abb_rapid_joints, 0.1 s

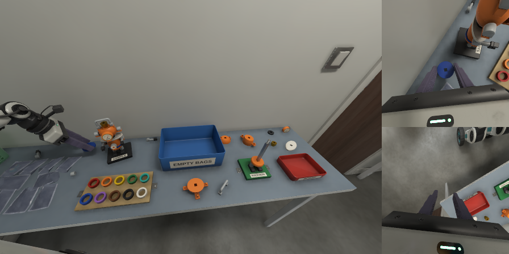R joints 123 78 -117 87 -84 96 -150, 421 -520 178, 0 0 -100, 38 93 0, 49. L joints 79 88 -92 73 -66 61 -54, 445 599 61, 36 -20 -91, -50 -86 0, 55. Torso joints 345. Base. Head 13 40. Camera 153 19 524, 75 17 -64, 23 -97 0
T_ROB_R: MoveAbsJ [122.8,78.2,-117.0,87.2,-83.8,95.6,-149.9], vmax, fine, tool0;
T_ROB_R: g_MoveTo 49.5;
T_ROB_L: MoveAbsJ [78.9,88.4,-92.5,72.7,-66.5,61.1,-53.7], vmax, fine, tool0;
T_ROB_L: g_MoveTo 54.5;
Set_torso [344.9];
Set_base [0.0,0.0,0.0];
Set_head [13.2,40.1];

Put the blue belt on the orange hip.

T_ROB_L: MoveAbsJ [83.9,89.8,-85.9,74.0,-71.4,71.7,-49.4], vmax, fine, tool0;
T_ROB_L: g_MoveTo 44.5;
